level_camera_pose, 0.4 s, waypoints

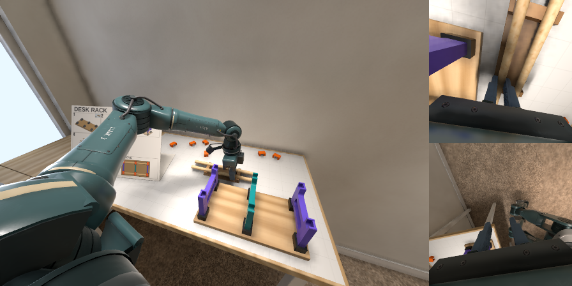R 410 239 -6, -1 100 0, -31 0 -95, 39. L 77 439 439, 10 99 -4, 31 0 95, 14. Base. Head 33 32. Camera 462, 0 53 85, 100 0 0
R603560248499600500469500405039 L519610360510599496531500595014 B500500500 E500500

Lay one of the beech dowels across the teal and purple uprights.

L520603360510599496531500595000
